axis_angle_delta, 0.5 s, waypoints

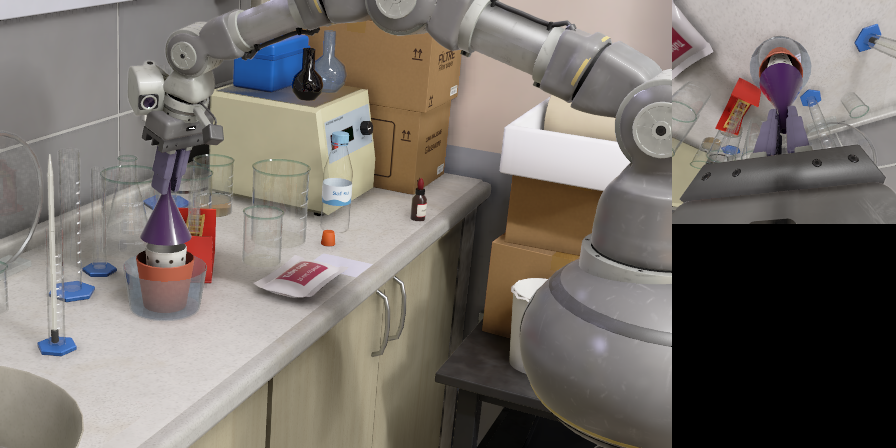R 739 169 209, 27 0 -96, 0 100 0, 14. Camera -448 1201 695, 60 -73 -33, -76 -65 6

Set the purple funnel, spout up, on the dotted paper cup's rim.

position: 0.0 -0.1 -2.8; gripper: 1.1
